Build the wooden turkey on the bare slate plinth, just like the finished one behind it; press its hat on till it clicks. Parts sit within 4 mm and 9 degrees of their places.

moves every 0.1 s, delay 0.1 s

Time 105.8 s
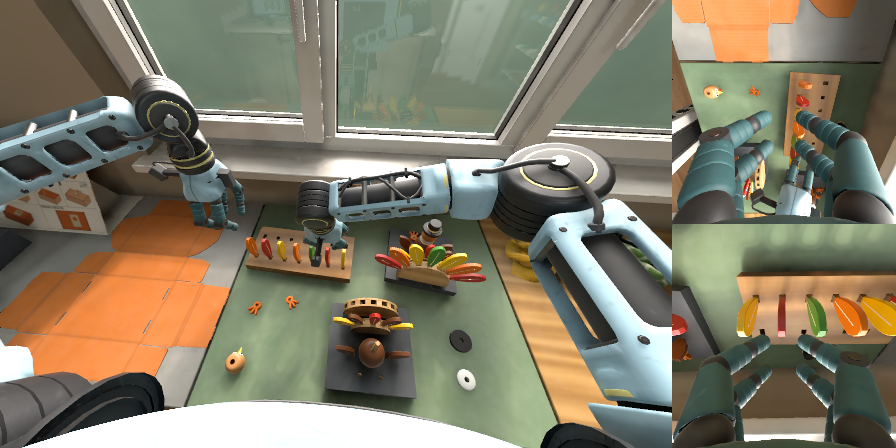C551 R491626331505594534401500515028t519478631i519522631m481522631r481478631e559550293 L440593322500600500510500600024t519520631i519480631m481480631r481520631e382546274

hold
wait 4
R502499499 L502500498
hold
hold
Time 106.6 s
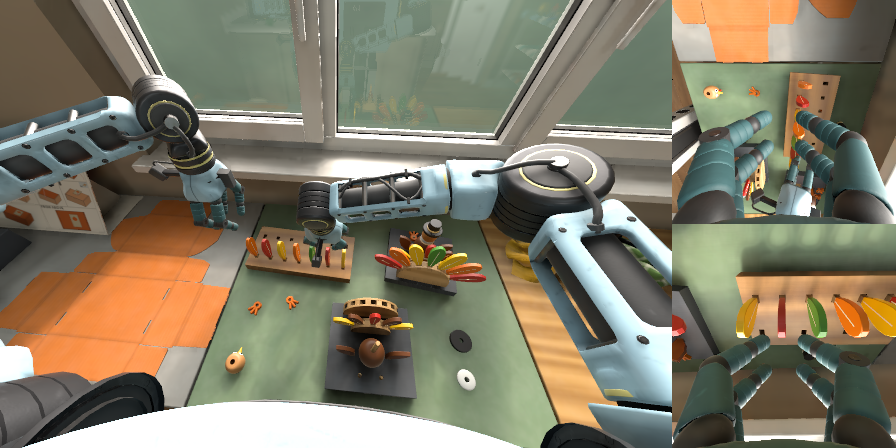C551 R491626331505594534401500515028t519478631i519522631m481522631r481478631e559551293 L441593322500600500510500600024t519520631i519480631m481480631r481520631e382546274

R502499499
L501499499
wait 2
R501507498t500505500i500495500m500495500r500506500
R501515497
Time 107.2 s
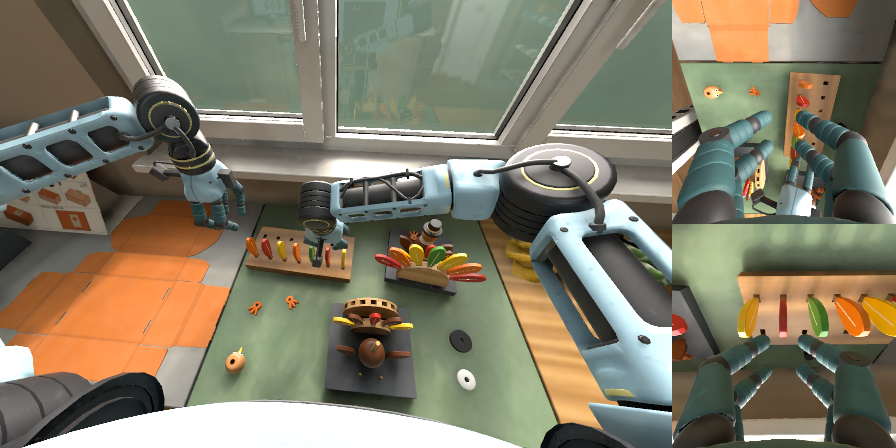C551 R492626331505594534401500515028t519478631i519522631m481522631r481478631e559550293 L441593322500600500510500600024t519520631i519480631m481480631r481520631e382546274

R501518497t500505500i500495500m500495500r500506500
R501516498500501500500t500505500i500495500m500495500r500506500
R502510498t500505500i500495500m500495500r500506500
Rt500505500i500495500m500495500r500506500
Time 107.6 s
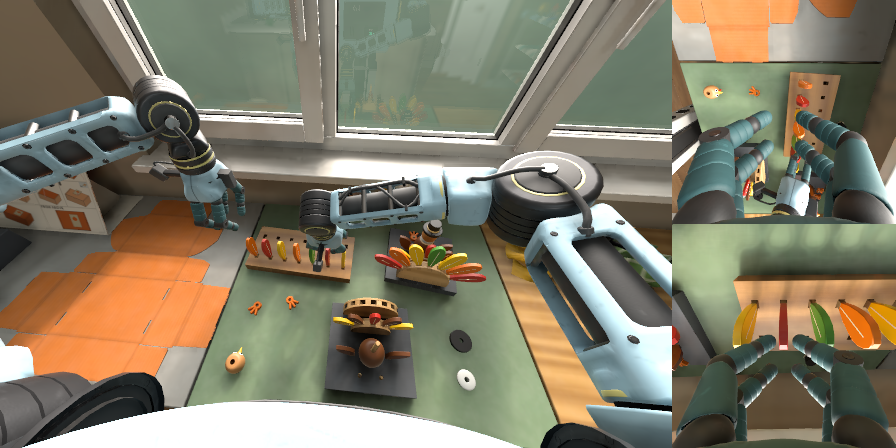C551 R492631331505594534401500516014t519485631i519516631m481516631r481486631e559553293 L441593322500600500510500600024t519520631i519480631m481480631r481520631e382546274

R501502498t500505500i500495500m500495500r500506500
Rt500505500i500495500m500495500r500506500
Rt500501500i500499500m500495500r500506500
Rt500499500m500495500
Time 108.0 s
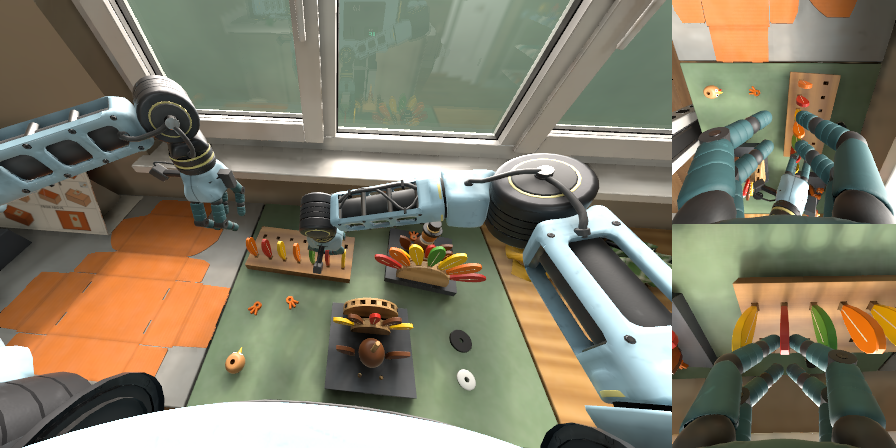C551 R492632330506594534401500516006t519490631i519512632m481510631r481493631e558554293 L441593322500600500510500600024t519520631i519480631m481480631r481520631e382546274

Rt500501500i500497499m500497500r500501500
Rt500507497i500489496m500492496r500509495
Rt500513494i500481491m500484491r500517490
Rt500516492i500476488m500479488r500522487
hold
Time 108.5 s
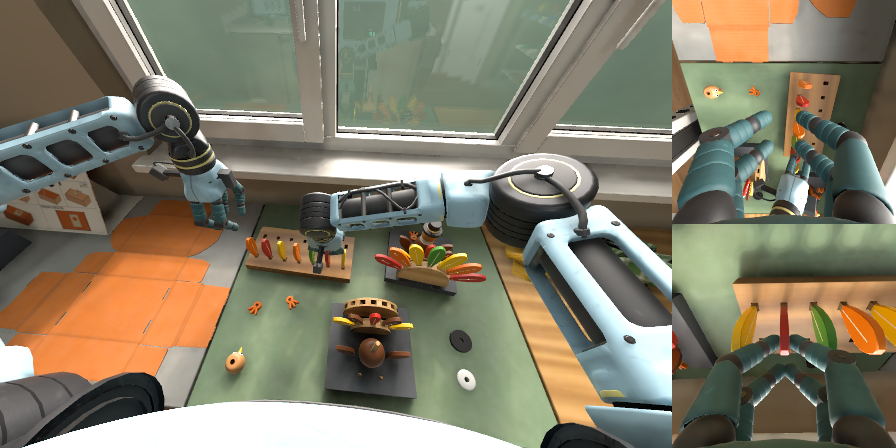C551 R492632330506594534401500516004t519491631i519511631m481507631r481495631e558554293 L441593322500600500510500600024t519520631i519480631m481480631r481520631e382546274

hold
R501492499
R501482499e500490500
R501465500499501500500e503482499
R502452499498503500500e504475498
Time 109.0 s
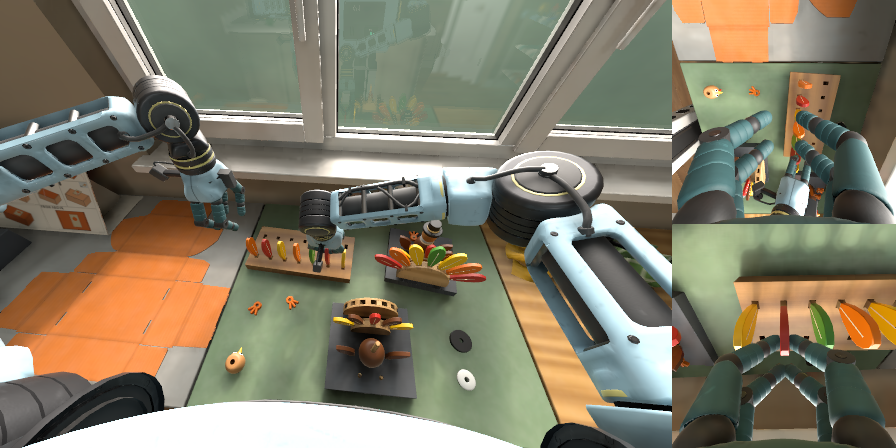C551 R492630330505594534401500516003t519491631i519510631m481506630r481496630e559553293 L441593322500600500510500600024t519520631i519480631m481480631r481520631e382546274

R504447498495506501500
R510451494492510502500
R525462486487518504500
R543473477481526506500
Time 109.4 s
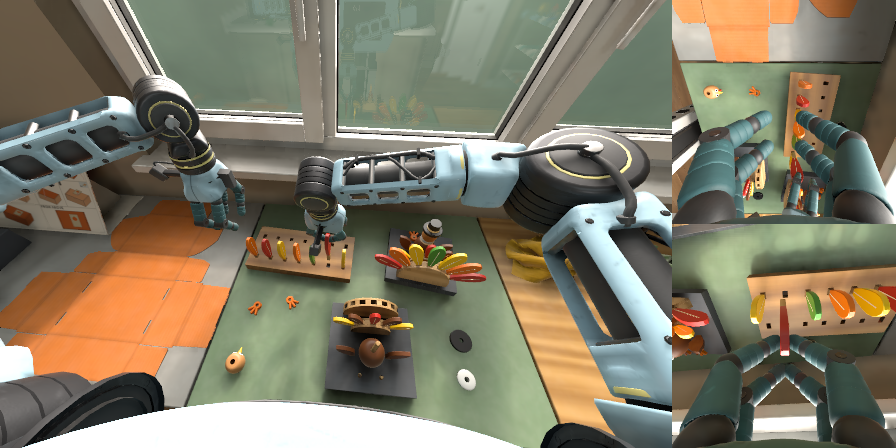C551 R493615330506596528403500523003t519491631i519510631m481506630r481496630e561546293 L441593322500600500510500600024t519520631i519480631m481480631r481520631e382546274

R560484468477533510500e559500488
R572493461474537513500
R579500457474539516500
R581504454475540518500
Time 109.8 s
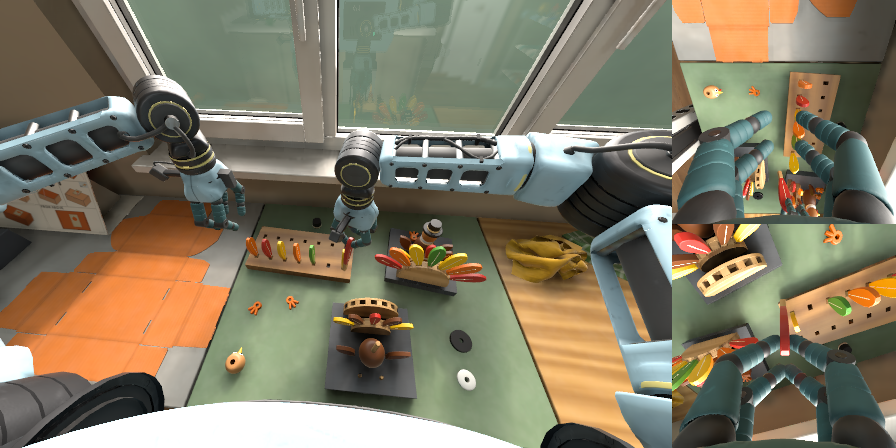C551 R510610320501600504415498553003t519491630i519510631m481506630r481496630e577544289 L441593322500600500510500600024t519520631i519480631m481480631r481520631e382546274

R582507453477540521500e593522435
R582509453479540523500e590521416
R582512452482540526500 Le501498501
R582514452484540527500
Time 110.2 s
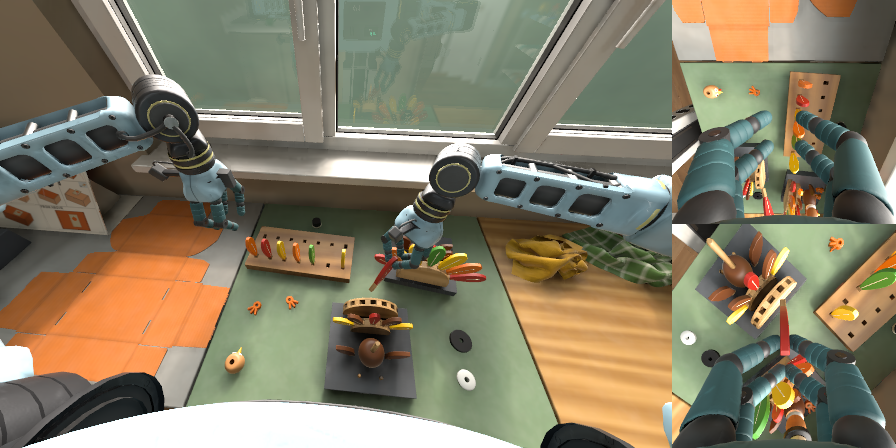C551 R537611304472595485450498586003t519491630i519510631m481506630r481496630e612552264 L440593322500600500510500600024t519520631i519480631m481480631r481520631e381546274

R579520453488540528500
R574526455491538528500
R559535463494534525500
R543543473497527520500
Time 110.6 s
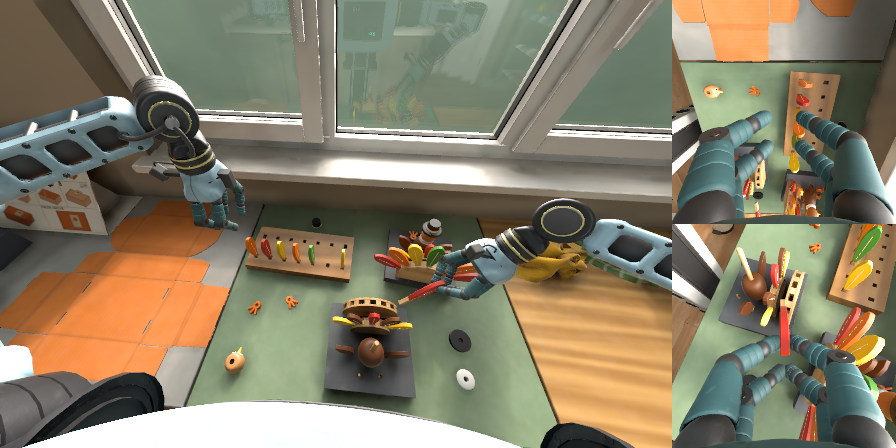C551 R557617293443582492484499599003t519491630i519510631m481506630r481496630e623556236 L440593322500600500510500600024t519520631i519480631m481480631r481520631e381546274

R524549484498520514500
R509550492499514509500
R499541496500509505500
R493529498500506503500
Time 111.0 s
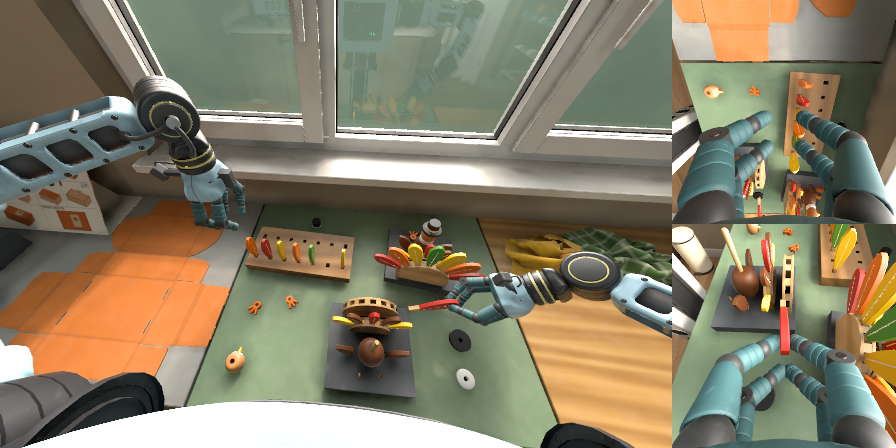C551 R565632288429571504506500600003t519491630i519510631m481506630r481496630e624557221 L440593322500600500510500600024t519520631i519480631m481480631r481520631e381546274

R493517499
R493508499
R495504499
hold
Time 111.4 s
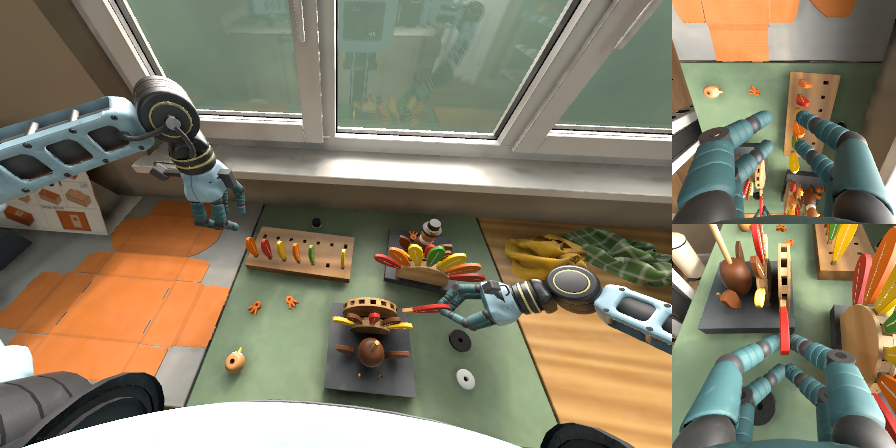C551 R563637288428569507510500600003t519491630i519510631m481506630r481496630e624559223 L441593322500600500510500600024t519520631i519480631m481480631r481520631e381546274

R498501499
R498500500
hold
hold
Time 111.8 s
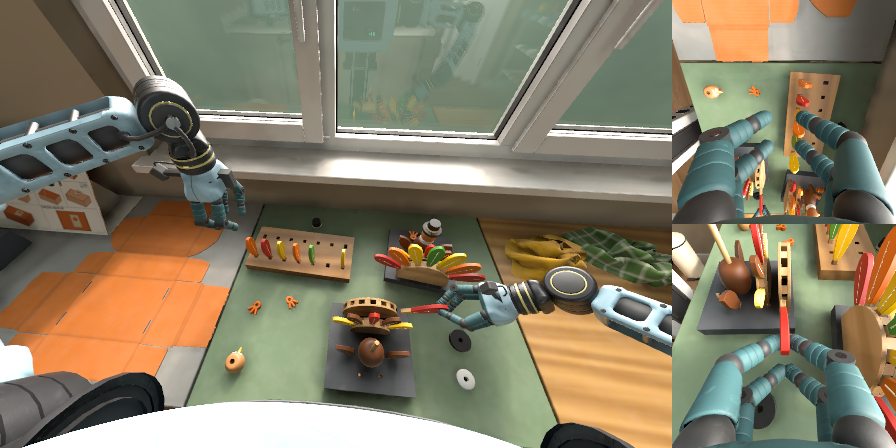C551 R562638288428570507510500600003t519491630i519510631m481506630r481496630e624559223 L441593322500600500510500600024t519520631i519480631m481480631r481520631e381546274

hold
hold
hold
hold
R499499499
hold
hold
R499500499
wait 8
R499498501501499500500
R499497502502499500500
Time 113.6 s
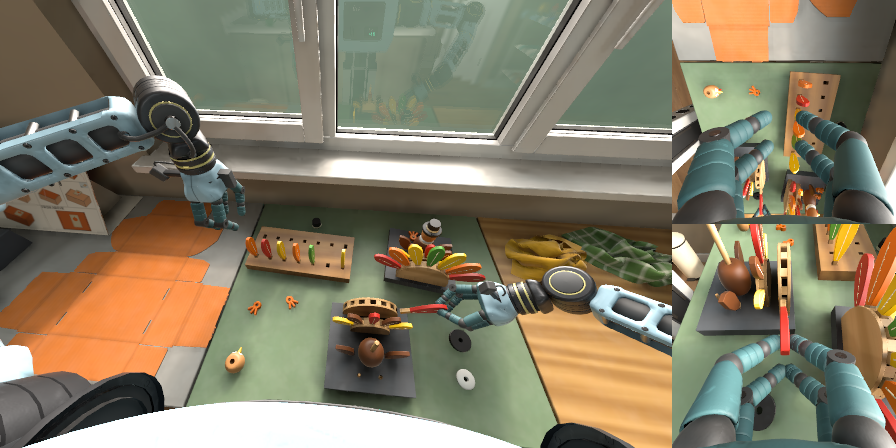C551 R561638288428570507510500600003t519491630i519510631m481506630r481496630e624559224 L441593322500600500510500600024t519520631i519480631m481480631r481520631e381546274

R498498502
R496499501
R495501500
R494501500
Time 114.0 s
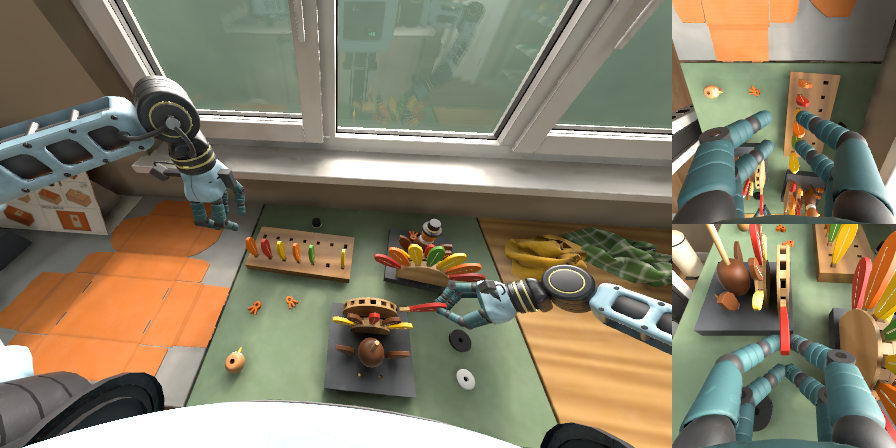C551 R561638289428569507509499600003t519491630i519510631m481506630r481496630e624559224 L441593322500600500510500600024t519520631i519480631m481480631r481520631e381546274

R494502500
R493503500
R492504499501501500500
R490505498501502501500
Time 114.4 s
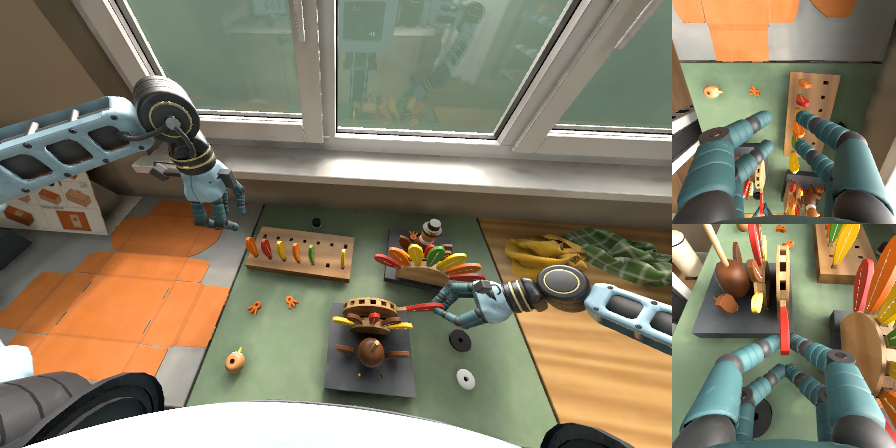C551 R559638289428569507509499600003t519491630i519510631m481506630r481496630e624559225 L441593322500600500510500600024t519520631i519480631m481480631r481520631e381546274

R488506498501502501500
R487506498501502501500
R489504498
hold
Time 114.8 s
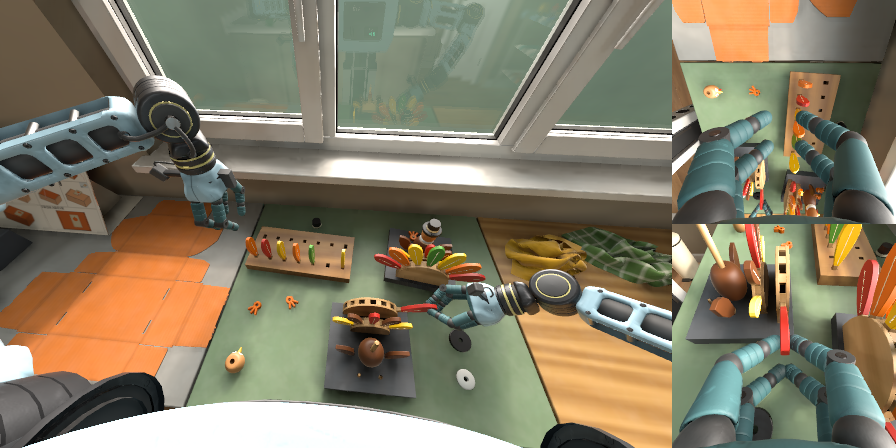C551 R556640289428569509511498599003t519491630i519510631m481506630r481496630e624560227 L441593322500600500510500600024t519520631i519480631m481480631r481520631e381546274

hold
R499500499
hold
hold
Rt500507497i500488495m500490495r500511495
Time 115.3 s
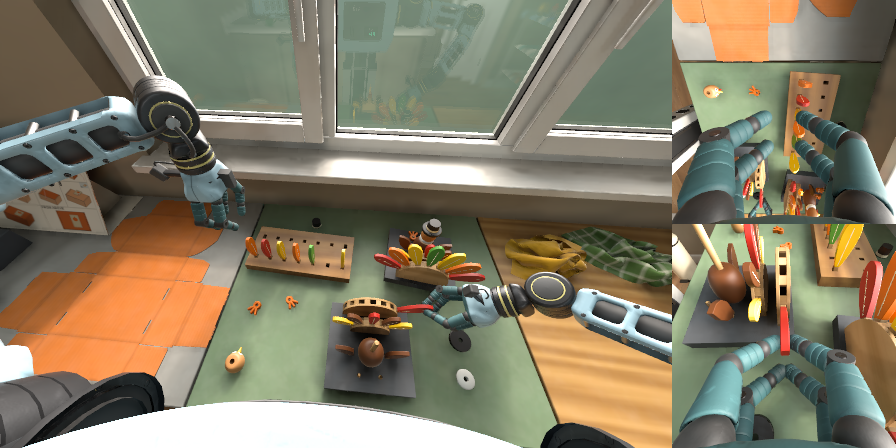C551 R554641289428568510511498599003t519491630i519511631m481507631r481496631e624560227 L440593322500600500510500600024t519520631i519480631m481480631r481520631e381546274

R500500500t500499500i500501500m500499500r500499500
Rt500498500i500502500m500502500r500498500
R501499499t500496500i500504500m500504500r500496500
R506495499t500490500i500510500m500511500r500487500
R512490498t500490500m500511500
R515478498t500494500i500505499r500490500
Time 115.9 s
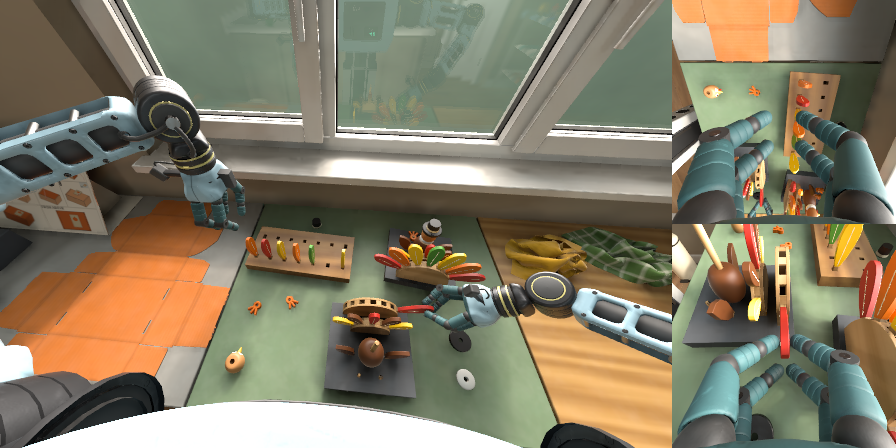C551 R555641289428569510511498599014t519486631i519516632m481511631r481490631e624560227 L441593322500600500510500600024t519520631i519480631m481480631r481520631e381546274

R515467497t500499500
R511466498i500499500
R507471498
R503482499
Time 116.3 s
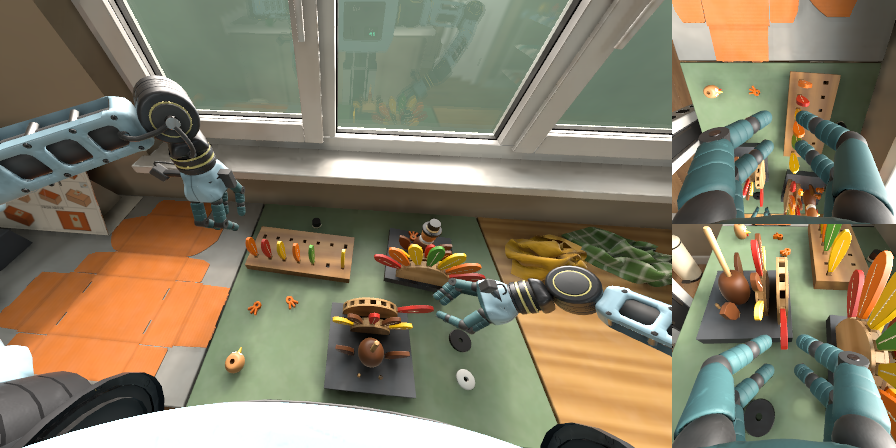C551 R560633288428569510511497599024t519480631i519520631m481519631r481481631e624558221 L440593322500600500510500600024t519520631i519480631m481480631r481520631e381546274

hold
hold
hold
hold
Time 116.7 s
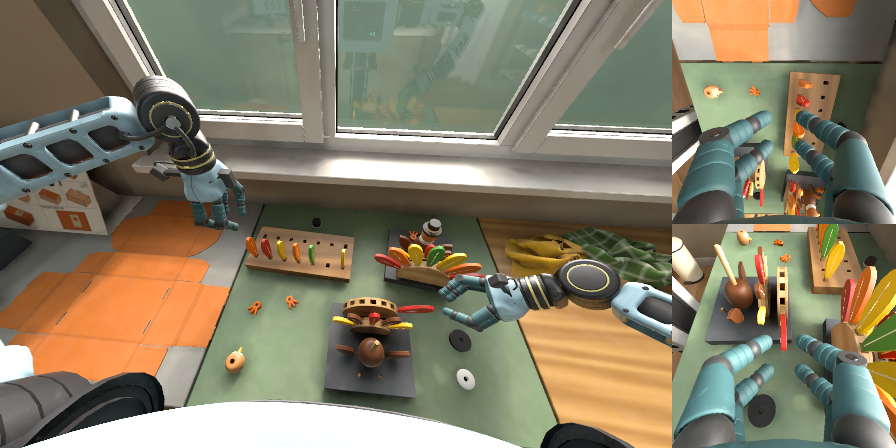C551 R560628288428569510511498599023t519480631i519520631m481520631r481480631e624557218 L441593322500600500510500600024t519520631i519480631m481480631r481520631e381546274

hold
B495495500
B487485500
B478474501
B470465501
